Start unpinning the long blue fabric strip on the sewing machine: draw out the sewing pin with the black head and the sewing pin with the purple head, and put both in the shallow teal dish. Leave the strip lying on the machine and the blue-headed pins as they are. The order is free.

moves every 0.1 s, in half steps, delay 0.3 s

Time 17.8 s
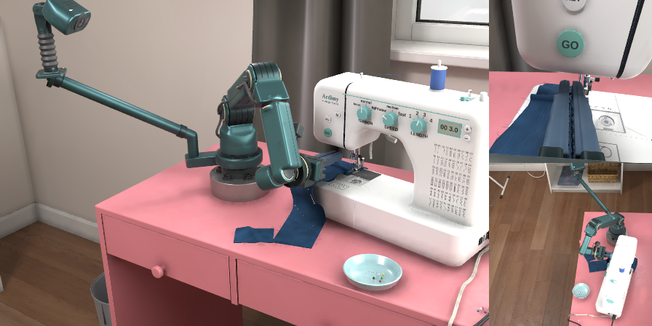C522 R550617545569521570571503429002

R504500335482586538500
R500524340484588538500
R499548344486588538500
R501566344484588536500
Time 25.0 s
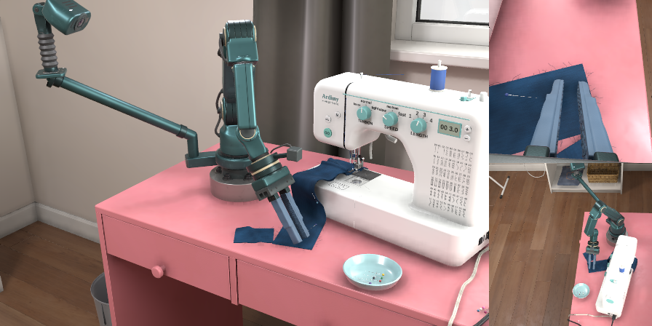C522 R525644508542584465435500424016

R500502470
R500502474
R501502478
R500502484
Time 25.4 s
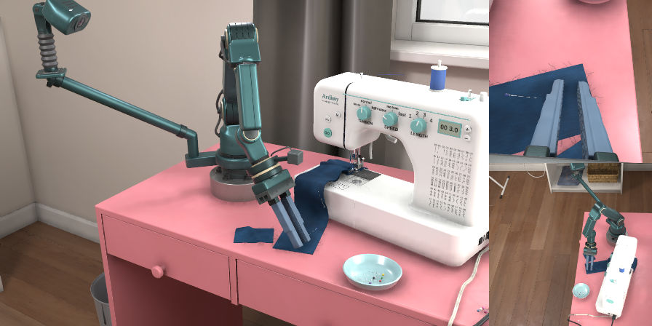C522 R525644503542584465435501424016

hold
hold
hold
hold
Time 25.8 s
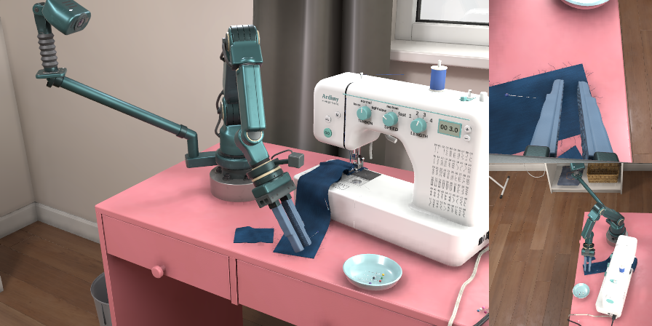C522 R525644500542584465435500424016

R501482496498500500500
R501462492496500499524
R503430478486500498500
R505406466476500496500
